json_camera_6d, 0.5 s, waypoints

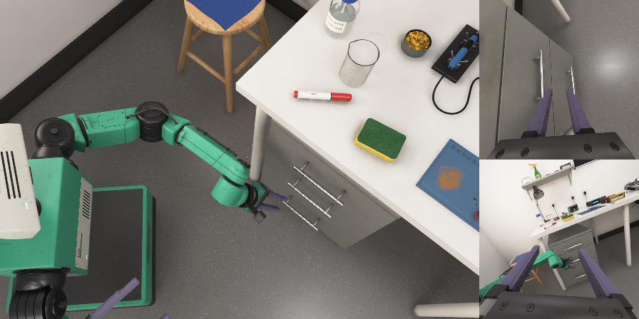R -171 269 753, 72 -62 32, 60 78 17, 80. L 121 135 1220, 68 22 70, -55 79 28, 29. Camera 1586, 1 -36 -93
{"right": {"position": [-0.171, 0.269, 0.753], "rotation": [0.351, -0.069, -0.934, 0.598, 0.784, 0.167], "gripper": 0.080}, "left": {"position": [0.121, 0.135, 1.220], "rotation": [0.490, 0.576, -0.654, -0.550, 0.787, 0.280], "gripper": 0.029}}

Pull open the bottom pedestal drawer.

{"right": {"position": [-0.173, 0.313, 0.870], "rotation": [0.350, -0.070, -0.934, 0.599, 0.784, 0.166], "gripper": 0.080}, "left": {"position": [0.120, 0.178, 1.336], "rotation": [0.490, 0.576, -0.654, -0.550, 0.787, 0.280], "gripper": 0.029}}
